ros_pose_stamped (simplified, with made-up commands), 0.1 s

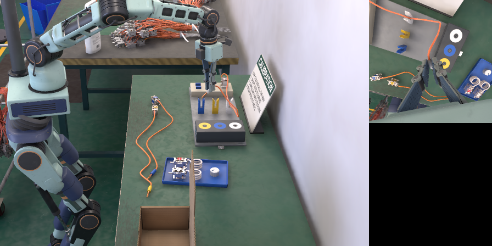R 639 -128 998, 7 0 -100, 39 -92 3, 10. Base. Camera 90 -1841 1887, 22 83 -51, 97 -24 2
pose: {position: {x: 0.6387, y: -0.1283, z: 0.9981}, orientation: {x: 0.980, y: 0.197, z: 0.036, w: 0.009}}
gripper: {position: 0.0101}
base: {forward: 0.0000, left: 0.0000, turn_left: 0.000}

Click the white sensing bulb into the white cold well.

pose: {position: {x: 0.6566, y: -0.1308, z: 0.9978}, orientation: {x: 0.977, y: 0.180, z: 0.117, w: -0.003}}
gripper: {position: 0.0000}
base: {forward: 0.0001, left: 0.0000, turn_left: 0.000}
